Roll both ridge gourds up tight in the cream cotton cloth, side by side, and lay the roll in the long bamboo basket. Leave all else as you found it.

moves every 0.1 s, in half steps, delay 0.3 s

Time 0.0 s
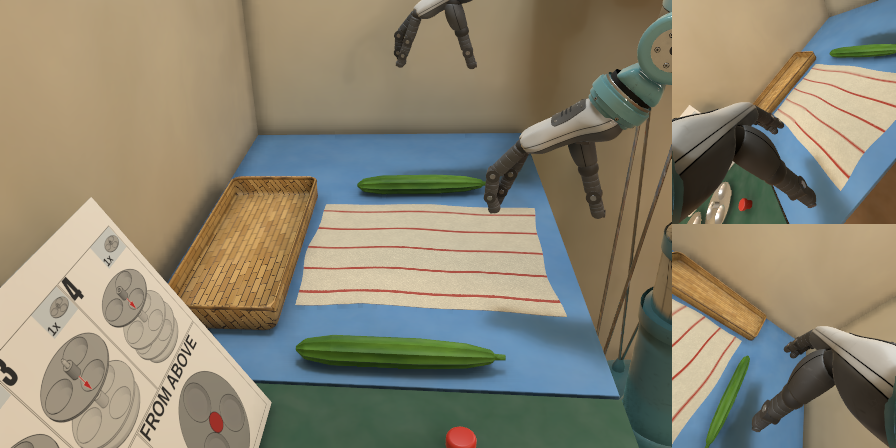C529 R537572512500600500405500532096t515488623i521606624m504606625e598514567 L558592420500600500595500468096t515512623i521394624m504394625e644537379

hold
B502503502
B507512506
B514523511
B520534517
B525543521
B528549524
B530551526
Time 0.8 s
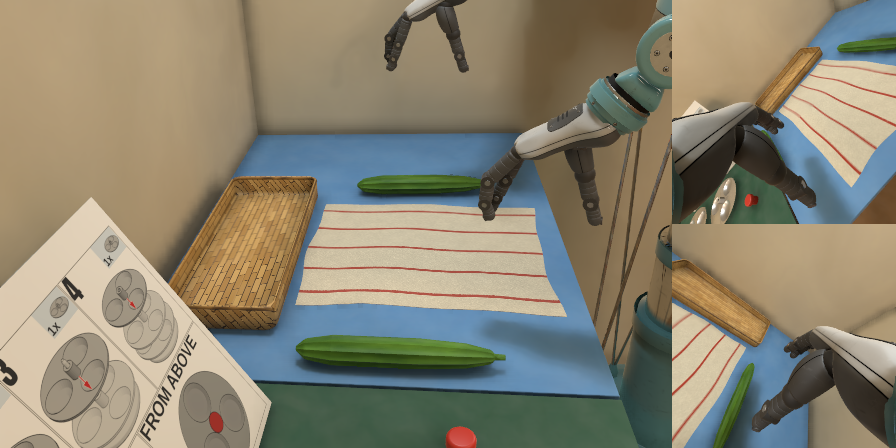C529 R530572505500600500404500530096t515488623i521606624m504606625e592514562 L553592413500600500596500471096t515512623i521394624m504394625e642537375

B530551526
B528549524
B524543521
B520535518
B515526513
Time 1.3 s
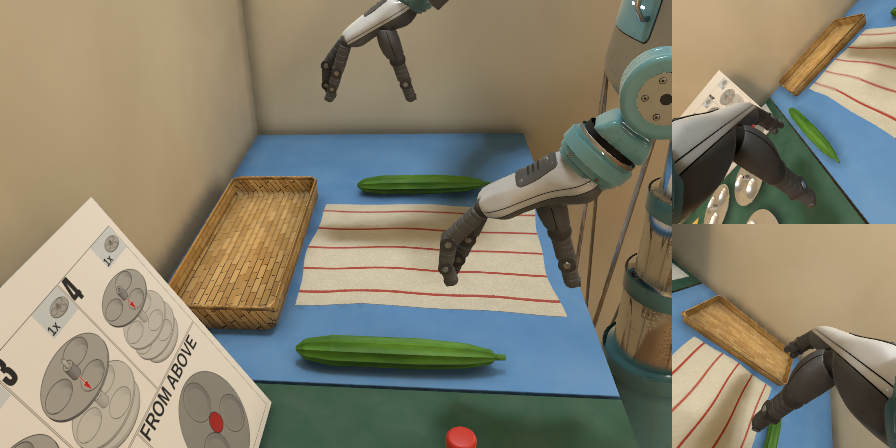C529 R505572470500600500402500520096t515488623i521606624m504606625e563514535 L537592381500600500598500480096t515512623i521394624m504394625e630537353

B509515507
hold
hold
R511502516500492500500t500501501i500499501m500498500 L500496511500508500500t500499500i500501500m500502500 B500500500
R515506524500482500500t500507501i500493501m500493500 L491498516500518500500t500493501i500507501m500507500
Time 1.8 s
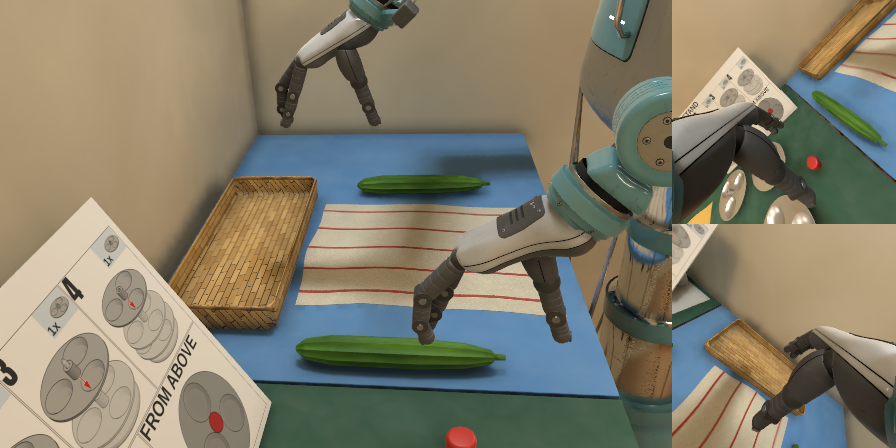C529 R493572450500600500401500515096t515488623i521606624m504606625e545514515 L530593363500600501599500485096t515512623i521394624m504394625e623537338

R523514541500466500500t500511501i500488501m500488500 L481500524500534500500t500488501i500512501m500512500
R537518560500452500500t500515501i500486501m500488500 L477496538500548500500t500485501i500514501m500512500
R548520576500444500500t500513500i500488500m500488500 L477492547500556500500t500487500i500512500m500512500
R549520578498442499500t500511500i500490500m500488500e542480613 L475494548500558500500t500490500i500510500m500512500
R548520576499440497500t500509500i500495500m500496500e545470605 L471496546500558500500t500491500i500505500m500504500
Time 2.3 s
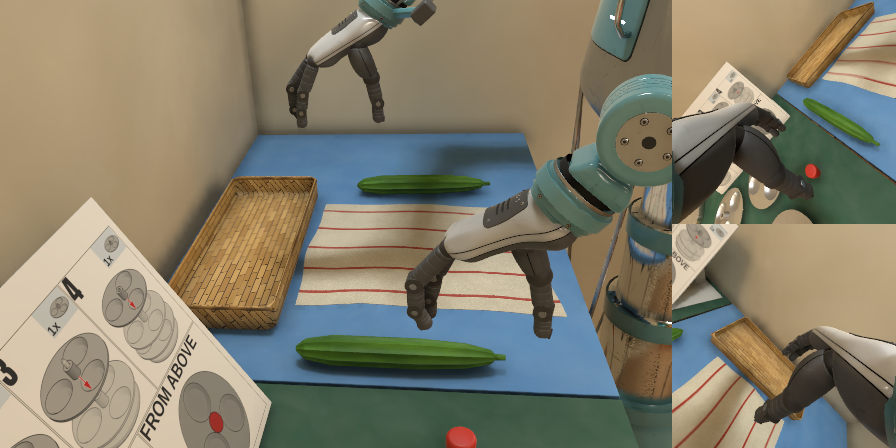C529 R497574457500600501400500497085t515497624i521595626m504597625e546514524 L527592368500600500594500467084t515503624i521405626m504403625e618534334

R548520576501440498500t500503500i500499500m500499500e548468593 L472496544500558500500t500497500i500501500m500501500e413478484
R547520577500442500500t500504500i500498500m500498500e550464581 L474494545501560498500t500497500i500502500m500502500e421496500
R549522578500440500500t501515498i500490499m500493499e544452568 L475492548503560499500t501486498i500510499m500507499e427514516
R549522578499440497500t500499500i500499500m500498500 L475494548502560501500t500501500i500501500m500502500e433530527
R543520571499444497500 L474496543502556501500
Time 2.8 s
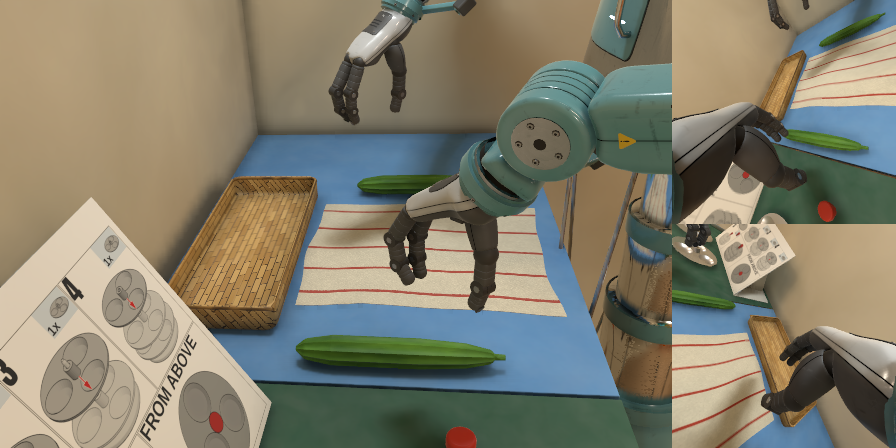C529 R510579478499600501416500446060t515511624i521585626m504587625e558509553 L521591380500600499564499424060t515489624i521415626m504414625e595525324

R524510545500466500500m500502500 L483496528500536500500
R505502518 L493496510
hold
L500500500
hold
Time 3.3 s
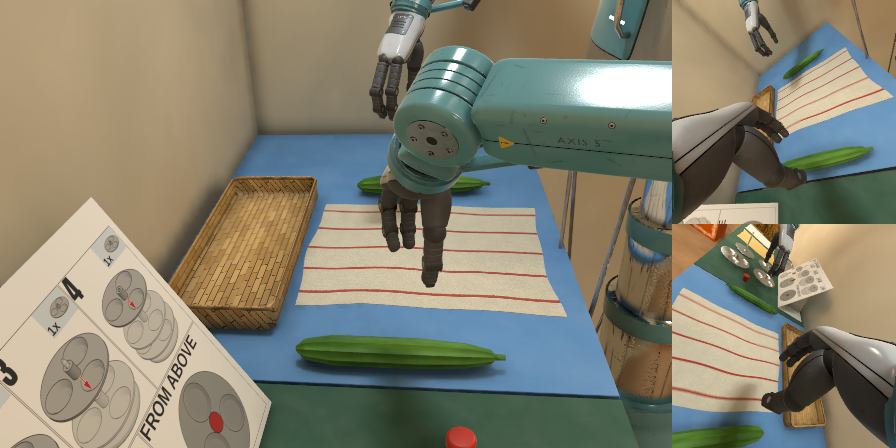C529 R520584494499600500446499416058t515511624i521583626m504584625e565496565 L515589390500600500526499403058t515489624i521417626m504416625e579531330

Re504508502
Re516528509
Re525544513
Re529550513
Re529550508
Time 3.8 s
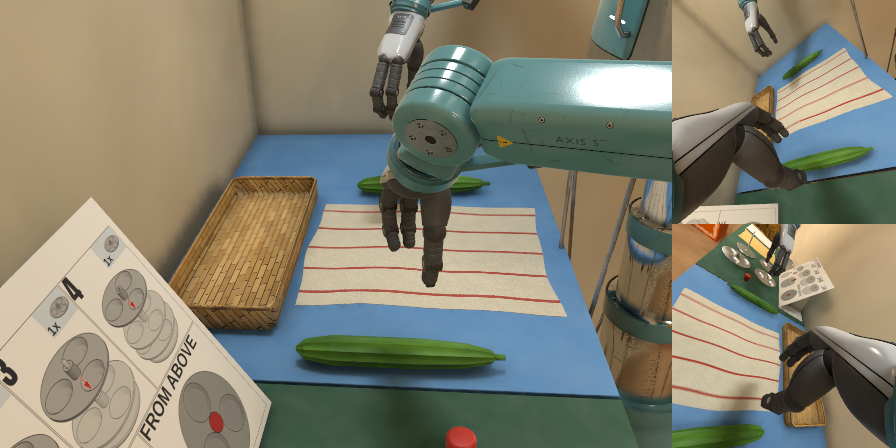C529 R520583494500600500446500416058t515510624i521583626m504584625e565496565 L515589390500600500526500403058t515490624i521417626m504416625e579531330

Re528550506
Re527548503
Re526548501
Re528548497
Re527550492
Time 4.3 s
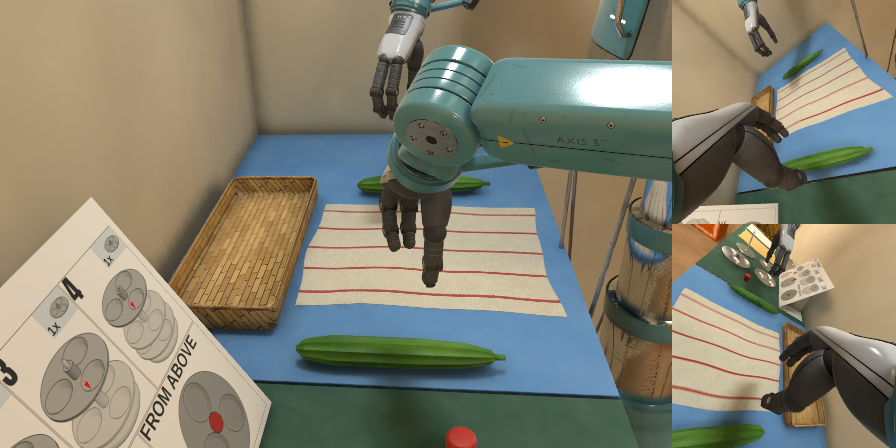C529 R520584494500600500446500416058t515510624i521583626m504584625e573508568 L515589390500600500526500404058t515490624i521417626m504416625e579531330

Re526550490
Re525550487
Re524550485
Re520540485
hold
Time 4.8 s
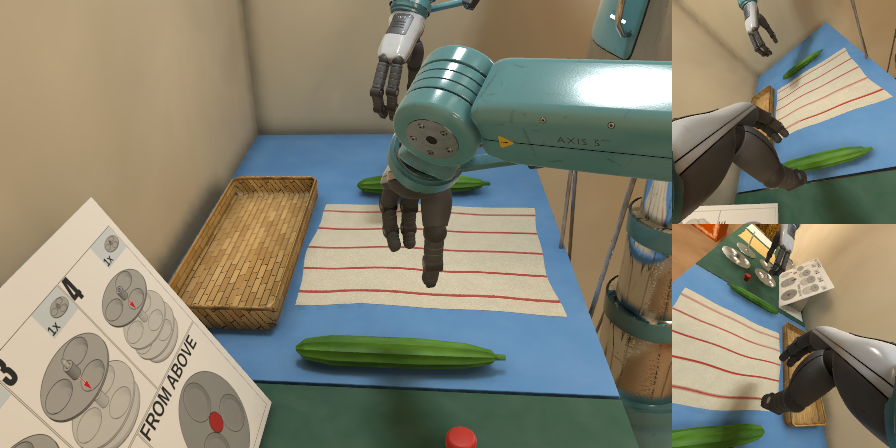C529 R520584494500600500446500416058t515510624i521583626m504584625e580521566 L515589390500600500526500404058t515490624i521417626m504416625e579531330

hold
hold
Re503506497
Re512524488
Re521542477
Re524550469
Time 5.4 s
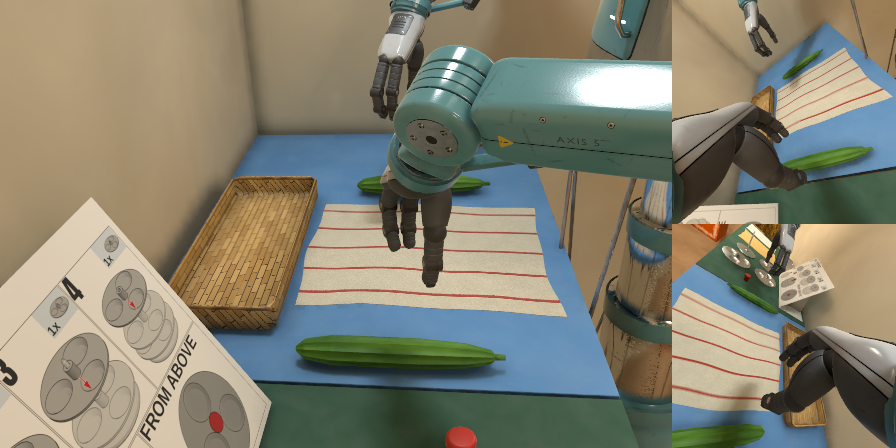C529 R520584494500600500446500416058t515510624i521583626m504584625e584529564 L515589390500600500526500404058t515490624i521417626m504416625e579531330

Re524550465
Re522550460
Re522550455
Re520548450
Re518546445
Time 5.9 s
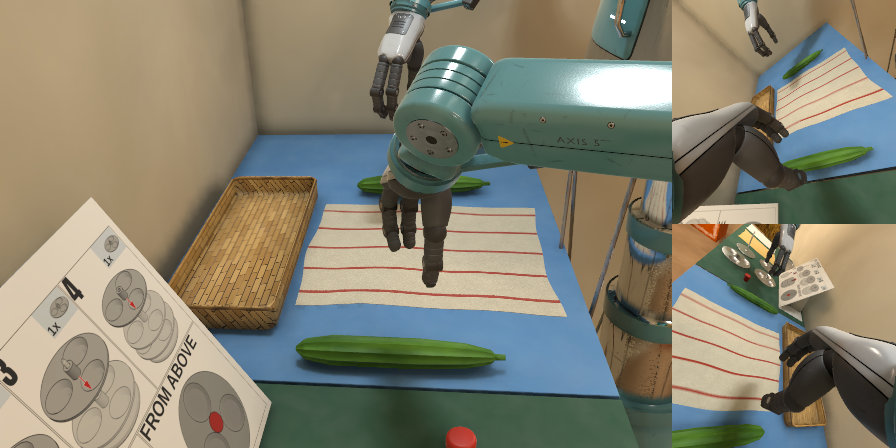C529 R520583494500600500446500416059t515510624i521583626m504584625e589539558 L515589390500600500526500404058t515490624i521417626m504416625e579531330

Re515536452
hold
hold
hold
R501500503500498500500 L500500500500502500500
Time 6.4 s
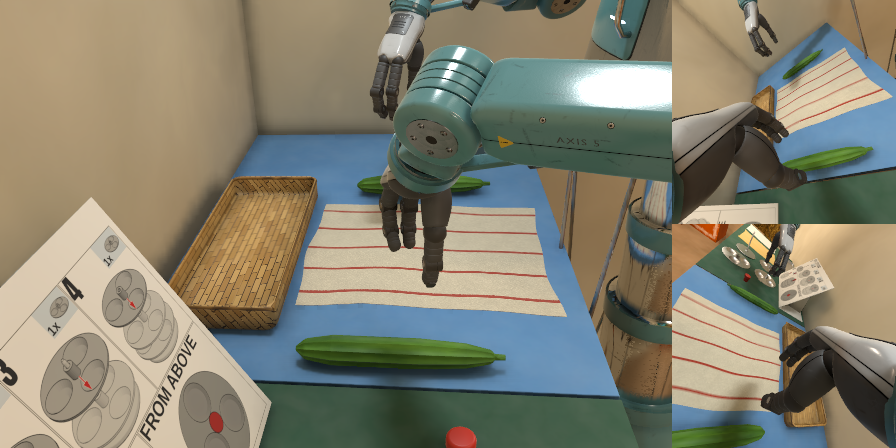C529 R520584494500600500446499416059t515510624i521583626m504584625e594551545 L515589390500600500526500404058t515490624i521417626m504416625e579531330

R506502511500492500500 L496500505500508500500
R512506523500484500500 L493500512500516500500
R522512538500470500500 L487498525500530500500
R533516554500458500500 L480496535500540500500
R538516563500452500500 L480496535500542500500
